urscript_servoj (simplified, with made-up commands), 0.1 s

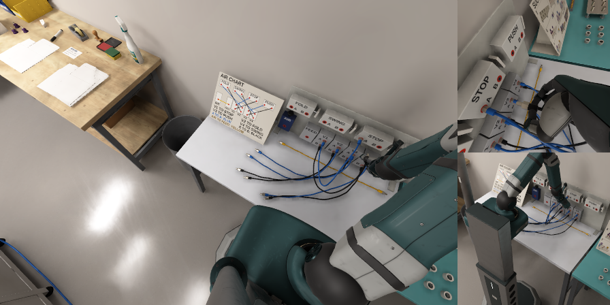R joints 16 42 123 -13 97, 565 -114 1101, 60 45 -66, -2 -82 -57, 2, tips 17 34 106, 19 58 108, 6 45 63. Torso joints 915. Base. Camera -6 204 1846, 38 22 -90, 50 -86 0
servoj([0.2830, 0.7248, 2.1383, -0.2301, 1.6968])
rq_move(249)
set_thumb([0.017, 0.034, 0.106])
set_index([0.019, 0.058, 0.108])
set_middle([0.006, 0.045, 0.063])
set_torso([0.915])
set_base([0.000, 0.000, 0.0000])

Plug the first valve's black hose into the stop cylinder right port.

servoj([0.3402, 0.7934, 2.0262, -0.1710, 1.7027])
rq_move(255)
set_thumb([0.019, 0.049, 0.099])
set_index([0.021, 0.044, 0.099])
set_middle([0.006, 0.046, 0.063])
set_base([0.000, 0.000, -0.0001])
